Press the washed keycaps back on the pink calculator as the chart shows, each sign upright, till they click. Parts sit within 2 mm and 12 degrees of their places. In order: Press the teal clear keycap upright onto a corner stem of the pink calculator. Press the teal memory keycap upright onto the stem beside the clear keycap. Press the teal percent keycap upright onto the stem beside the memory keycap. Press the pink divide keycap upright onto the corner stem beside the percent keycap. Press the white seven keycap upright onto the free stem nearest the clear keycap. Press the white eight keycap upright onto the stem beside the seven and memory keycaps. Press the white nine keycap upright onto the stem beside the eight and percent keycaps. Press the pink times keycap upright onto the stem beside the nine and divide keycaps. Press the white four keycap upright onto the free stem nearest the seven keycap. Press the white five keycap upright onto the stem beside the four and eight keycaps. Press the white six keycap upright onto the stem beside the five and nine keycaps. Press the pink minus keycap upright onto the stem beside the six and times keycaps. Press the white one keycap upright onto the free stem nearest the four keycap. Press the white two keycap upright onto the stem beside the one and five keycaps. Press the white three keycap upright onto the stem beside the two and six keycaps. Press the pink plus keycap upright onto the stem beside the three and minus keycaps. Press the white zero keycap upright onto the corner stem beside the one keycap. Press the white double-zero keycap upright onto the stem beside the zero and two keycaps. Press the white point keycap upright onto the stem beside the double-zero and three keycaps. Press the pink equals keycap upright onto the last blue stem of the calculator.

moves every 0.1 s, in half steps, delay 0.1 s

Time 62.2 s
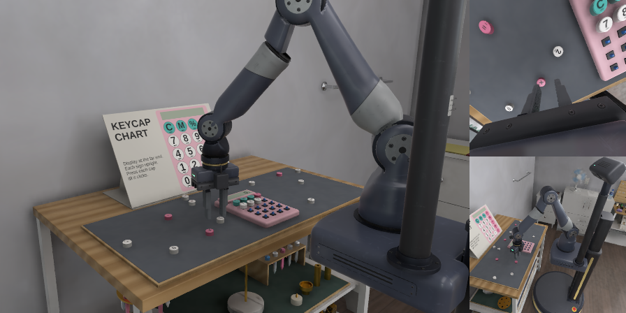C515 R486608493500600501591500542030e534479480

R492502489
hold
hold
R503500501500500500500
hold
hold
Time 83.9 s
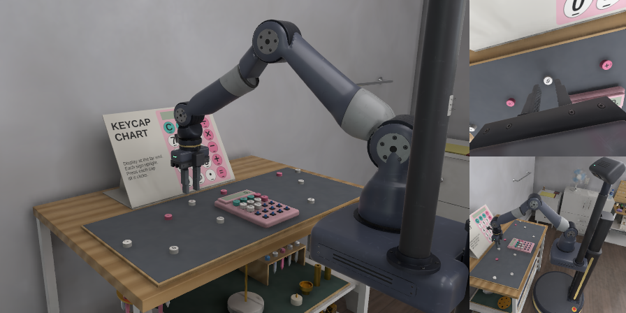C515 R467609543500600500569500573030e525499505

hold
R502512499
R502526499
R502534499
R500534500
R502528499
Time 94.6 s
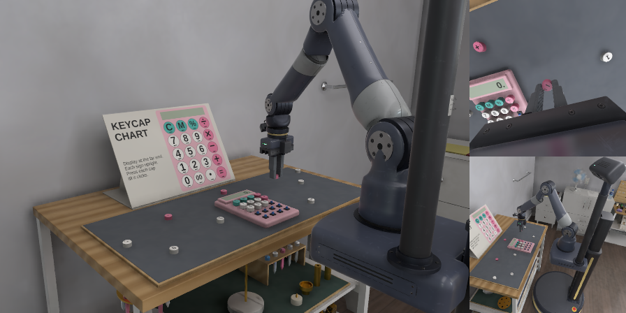C515 R532605561500600501562500579020e559480513

R481502383499424498500
R485504399497432499500
R488504415498444501500
R491502441498462501500
R496500463500476500500
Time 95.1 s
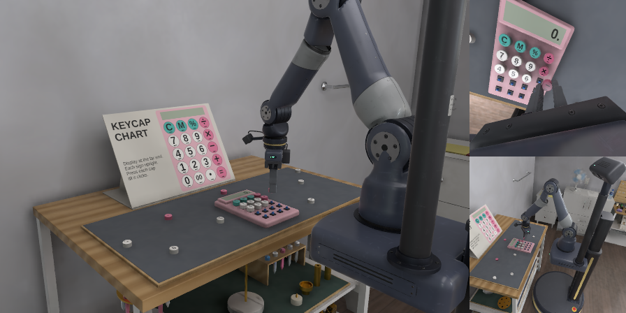C515 R527606535500600500509500600020e556474501

R499500485
hold
R502500499498500501500
hold
hold
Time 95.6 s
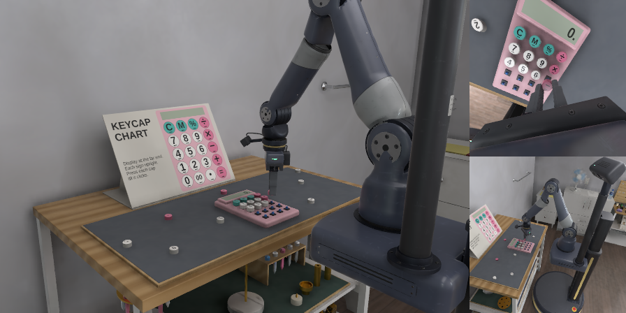C515 R527606533500600500504500600020e556474500

hold
hold
R501500502
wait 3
R503508501
R503518501
R503522501
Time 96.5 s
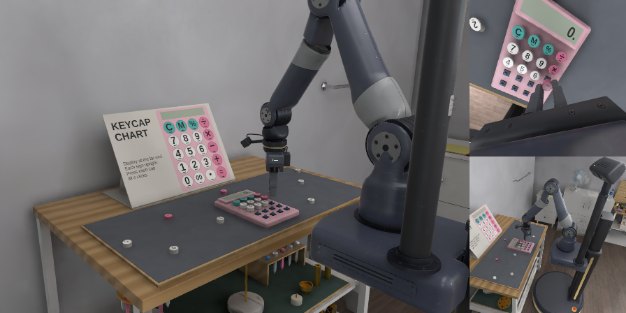C515 R527608533500600499504501600020e555475502

R500520500
R502516499
R500514500
R500516500
R500520500
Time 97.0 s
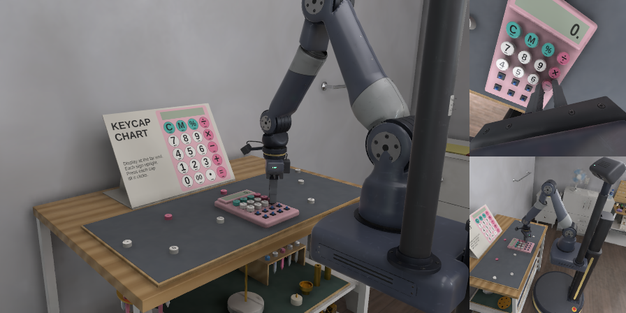C515 R527613533500600499505501600020e552478505

hold
R501516502
hold
hold
R501506502
R501502502502500499510
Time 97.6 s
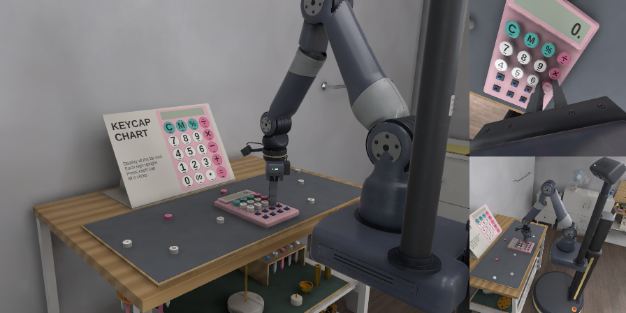C515 R527613533500600499505501600020e552478505

R501500502502500499506
hold
hold
R502496499
R502484499
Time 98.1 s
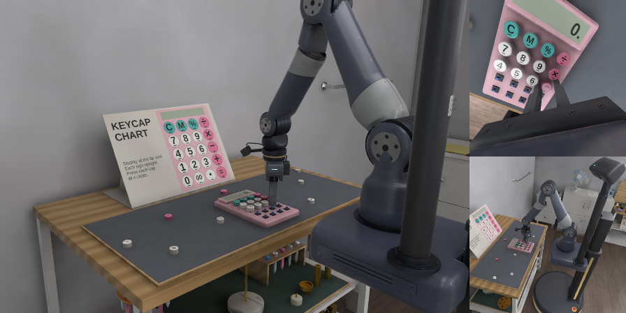C515 R527613534500600500505500600026e552478505

R503472501500500500504
R510470515500498500500
R519474535500494500500
R532480562500488500500
R543484586500484500500
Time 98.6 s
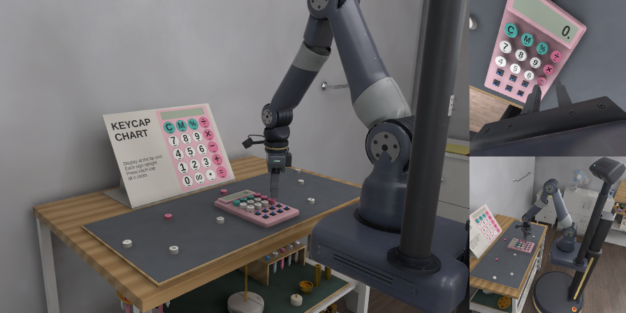C515 R530607539500600500501500600030e558475505

R550490600500482500500
R554496603500480500500
R553500605500480500500
R553504605502482499500
R552508604502482499500
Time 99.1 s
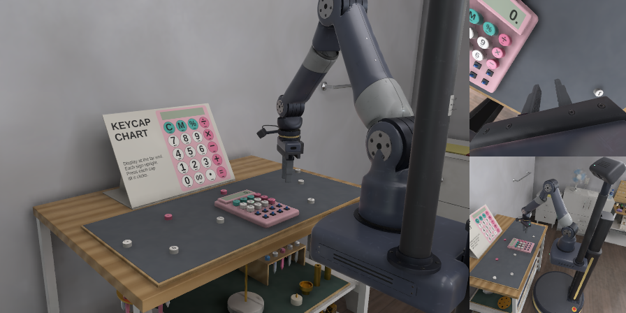C515 R543605567499600499484501599030e566482519

R552508599502482499500
R546510589502484499500
R539510575502486499500
R526508552502490499500
R516504530500494500500
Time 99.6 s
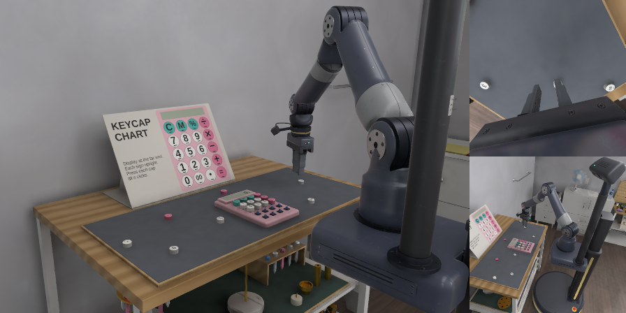C515 R556608591500600500469500595030e571492531

R507502512
R502500504
R501500497502500499500
R501498497
hold
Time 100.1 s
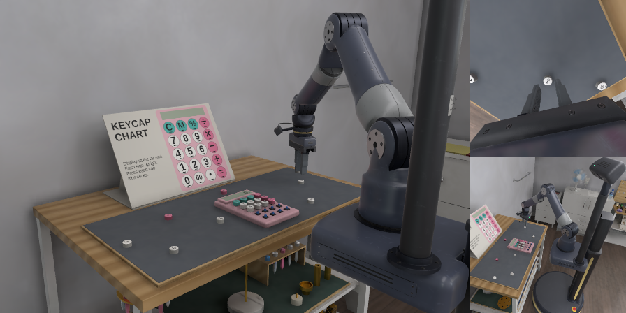C515 R557609593500600500467500594030e572493532

hold
hold
R500512500
R500526500
R502534499
R502534499
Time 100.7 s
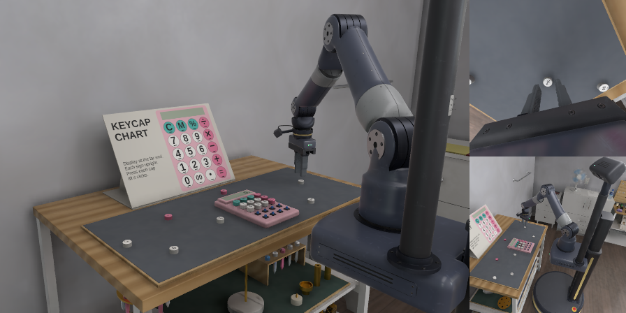C515 R557612593500600500467500594030e571494533

R502528499
R500518500500500500470
R499508498
hold
hold
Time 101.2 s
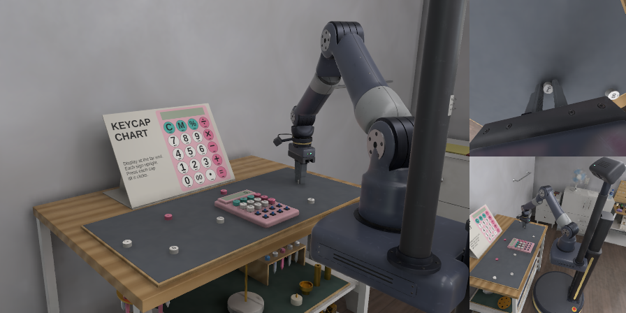C515 R557618593500600500467500594020e571498536

R502496499
R502484499
R500468496500502500500
R494456485500516500500
R487450473500534500500
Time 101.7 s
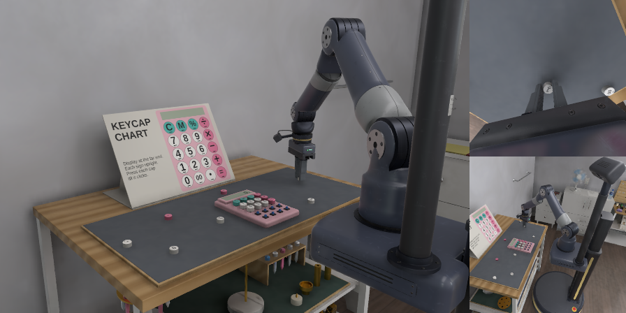C515 R556613592500600500472500596020e571494533

R478456451500560500500
R467468431500582500500
R462482423500594500500
R461490421499600503500
R460496419499602503500
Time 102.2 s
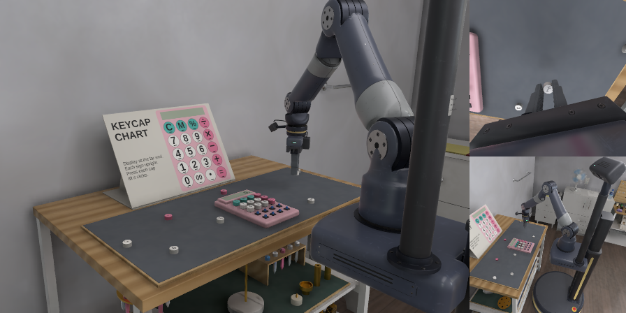C515 R547605575500600500546500589020e567483521

R460498419498602501500
R460500419498602501500
R461500421500602500500
R461500421500602500500
R461500421499602503500
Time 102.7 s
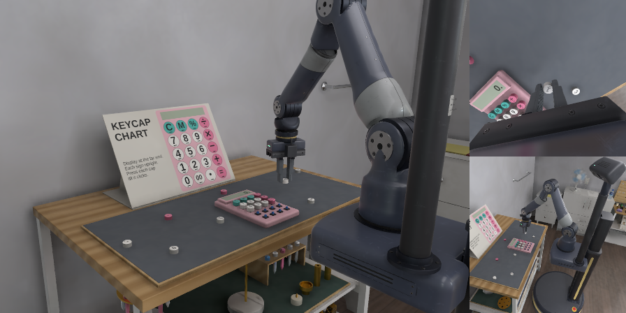C515 R537605555501600500597499524020e562478512

R460500419499602503500
R461498421498602501500
R461500421498602501500
R461500421500602500500
R461502421500600500500
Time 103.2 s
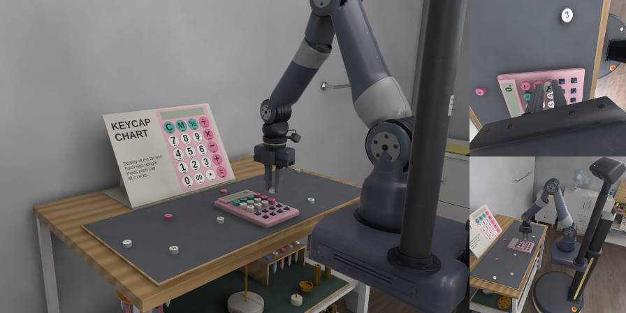C515 R525605531501600500568500427020e555473499

R462502423499598503500
R467504431499588503500
R474504444498574501500
R482502462498552501500
R489500476500532500500
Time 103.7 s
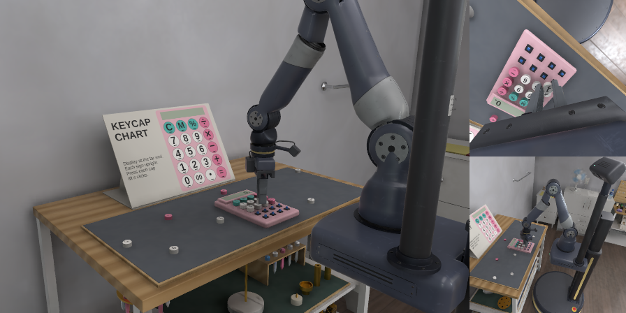C515 R517606515500600500502500400020e550473491

R496500489500514500500
hold
hold
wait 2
R501508502
R500518500
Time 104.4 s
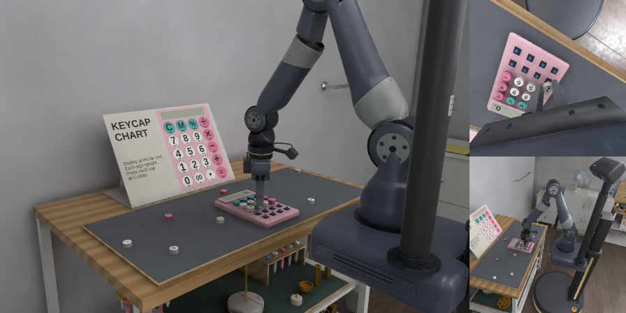C515 R516606513500600500496500400020e550473490

R500520500
R502518499
R503516501
R501514502
R500516500
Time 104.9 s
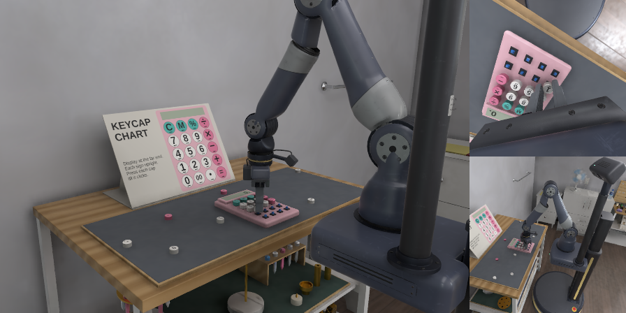C515 R516612513500600500496500400020e545476493

R500520500
hold
R500514500
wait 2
R503506501
R503502501500500500510
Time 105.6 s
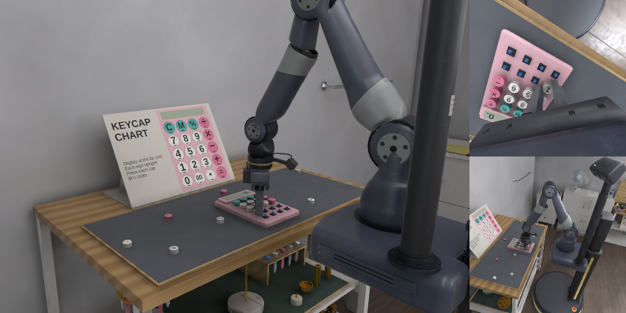C515 R516613513500600500496500400020e545476494

R503500501500500500506
hold
hold
R500496500
R500484500
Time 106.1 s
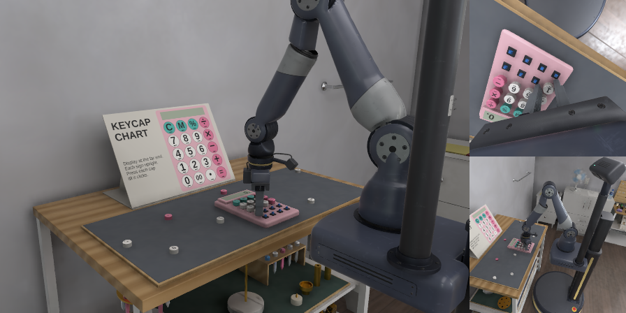C515 R516613513500600500496500400026e545476494

R499472498500498500504
R485470497500488500500
R463474495500476500500
R434482493500456500500
R412492489500440500500
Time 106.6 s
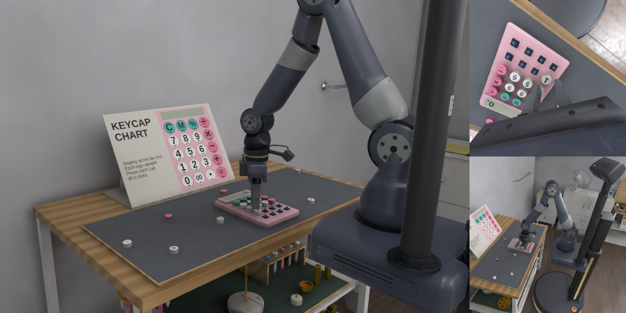C515 R510607513500600500509500400030e545475490

R409504488500438500500
R421510489500446500500
R445512491498462501500
R468508495498478501500
R487504498
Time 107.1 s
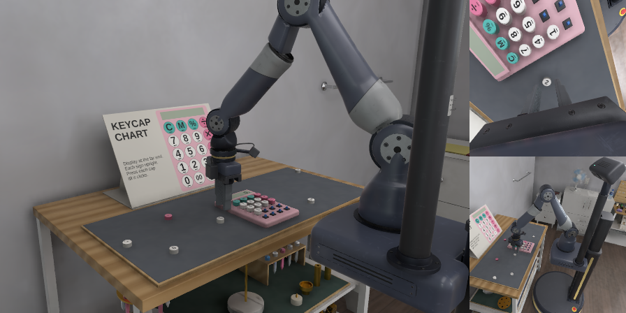C515 R491608510501600500552500414030e536480489

R498500501501498502500
hold
hold
hold
hold
hold
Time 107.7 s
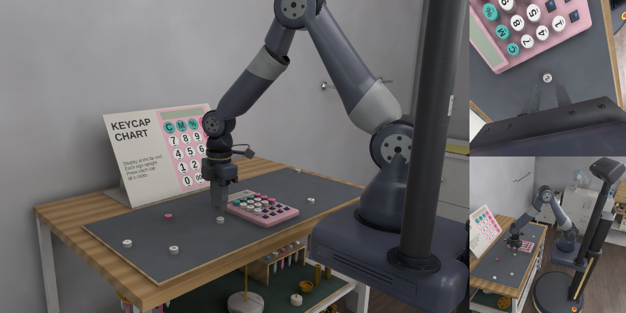C515 R489609510500600500555500417030e535481489

R503498501
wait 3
R503512501
R503524501
R502532499
R502534499
R503528501
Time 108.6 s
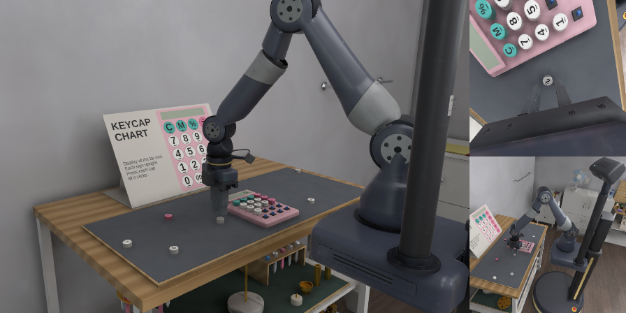C515 R489613510500600500555500417030e532483490

R503518501500500500470
R502508499
R500502500
hold
R503498501
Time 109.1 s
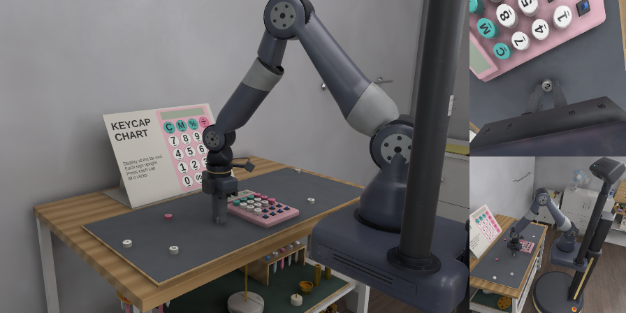C515 R489618510500600500555500417020e529486491

R503484501
R504468500
R509454500500488500500
R515450503500470500500
R526458506500444500500
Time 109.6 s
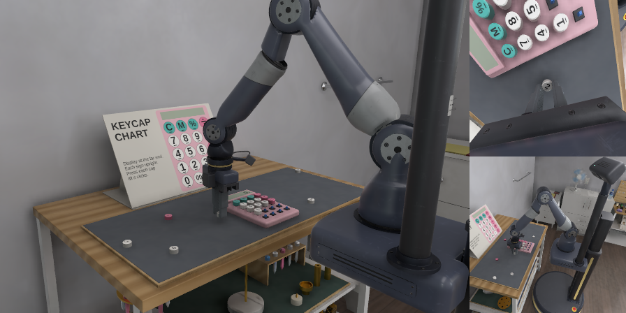C515 R490611510500600500561500421020e535481489

R537470509500424500500
R542480511500412500500
R542490511500410500500
R542496511500408500500
R542498511500408500500
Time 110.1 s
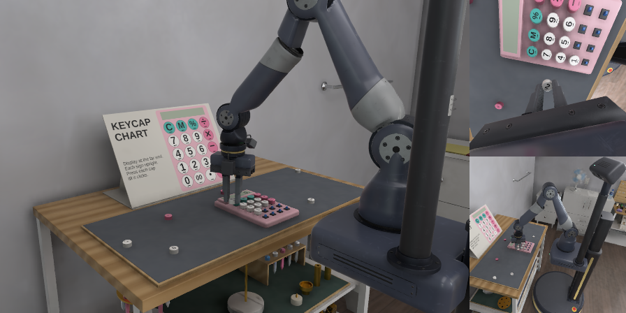C515 R500605513499600500599501483020e543476489

R544500510501408497500
R542500511502408499500
R542500511500406500500
R544502510500408500500
R542502509502408499500
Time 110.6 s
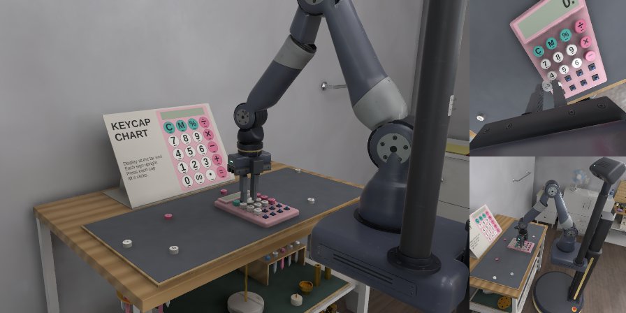C515 R510605515500600500581500558020e548474491

R540502510502410499500
R537502509500420500500
R532504508499434498500
R522502506502454499500
R513502502502472499500
